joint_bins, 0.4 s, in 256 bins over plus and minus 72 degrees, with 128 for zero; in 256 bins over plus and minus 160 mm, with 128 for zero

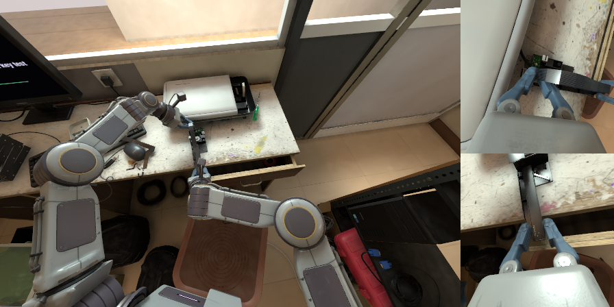R joints 96 -20 77 81 60 40 159, 396 177 768, 68 35 -64, 46 -89 0, 18. L joints 113 32 24 53 -9 -57 -75, 565 270 818, 26 -57 -78, -89 -46 4, 0. Torso joints 303. Base. Camera 222 15 1327, 45 11 -89, 24 -97 0

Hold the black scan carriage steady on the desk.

125 130 133 136 137 135 133 0 125 128 128 127 127 129 127 2 128 128 128 128
